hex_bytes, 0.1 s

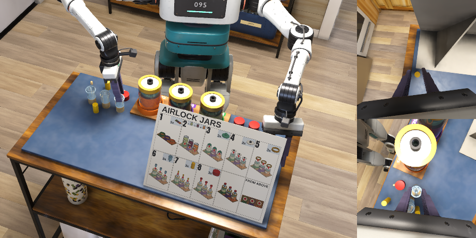R -181 1219 1266, 13 99 -1, -8 0 -100, 33. L 385 1227 963, -3 94 -34, -100 0 8, 37. Base. Camera 1318, 3 73 68, 100 -4 0

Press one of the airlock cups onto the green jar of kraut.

800800800800800800D7A800800800800800800B66800800800
